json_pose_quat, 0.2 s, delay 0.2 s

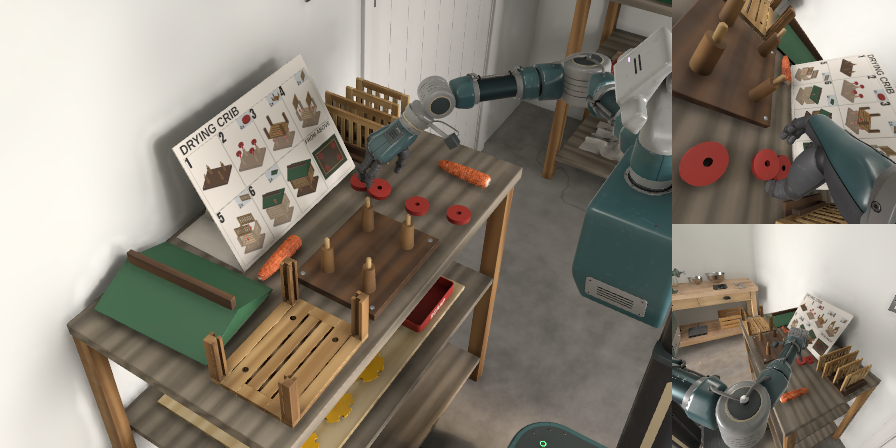R 625 -117 886, 24 -10 -96, 41 91 1, 66, tips 15 6 125, 24 87 125, 6 87 126, -10 40 66, -21 39 60. Base. Camera -125 1113 2063, 43 -60 -68, -82 -57 -2
{"arm": {"position": [0.625, -0.117, 0.886], "rotation": [0.130, 0.211, 0.969, -0.024], "gripper": 0.066, "thumb": [0.015, 0.006, 0.125], "index": [0.024, 0.087, 0.125], "middle": [0.006, 0.087, 0.126], "ring": [-0.010, 0.040, 0.066], "little": [-0.021, 0.039, 0.060]}, "base": [0.000, 0.000, 0.000]}

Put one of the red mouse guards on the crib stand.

{"arm": {"position": [0.630, -0.120, 0.860], "rotation": [0.127, 0.211, 0.969, -0.021], "gripper": 0.059, "thumb": [0.015, 0.008, 0.125], "index": [0.024, 0.085, 0.125], "middle": [0.006, 0.085, 0.126], "ring": [-0.010, 0.040, 0.067], "little": [-0.021, 0.039, 0.059]}}
